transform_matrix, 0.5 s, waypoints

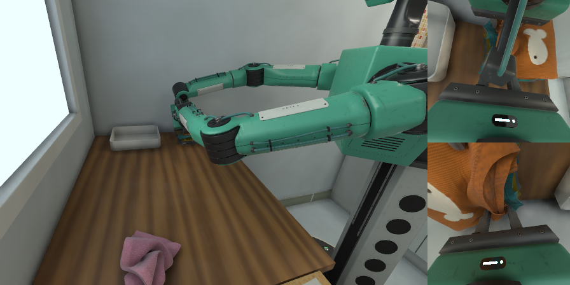R 805 -210 856, 15 -46 -88, 82 56 -15, 39. L 739 -104 852, 29 -66 -69, -85 -51 13, 33. Base. Camera 347 763 1227, 25 -88 -41, -95 -30 8
right matrix: -0.558 0.816 0.152 0.805 0.692 0.558 -0.458 -0.210 -0.459 -0.151 -0.876 0.856; gripper: 0.039
left matrix: 0.441 -0.850 0.289 0.739 -0.546 -0.510 -0.664 -0.104 0.712 0.135 -0.689 0.852; gripper: 0.033
base: 0.000 0.000 0.000

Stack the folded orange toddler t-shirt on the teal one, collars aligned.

right matrix: -0.559 0.810 0.177 0.811 0.695 0.574 -0.434 -0.206 -0.453 -0.120 -0.883 0.855; gripper: 0.048
left matrix: 0.443 -0.835 0.325 0.744 -0.545 -0.539 -0.642 -0.101 0.712 0.108 -0.694 0.851; gripper: 0.042
